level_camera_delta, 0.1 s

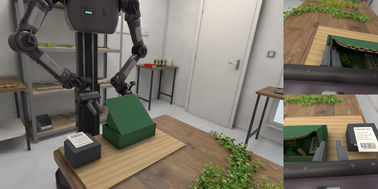R -198 359 838, 61 52 -61, -70 -3 -72, 25. L 20 387 985, 63 41 -66, -71 -5 -70, 2. Base. Camera 517, 2 29 96, 100 -7 0

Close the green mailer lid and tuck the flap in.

R496483488504489513500 L500500499500500500502 B500500500
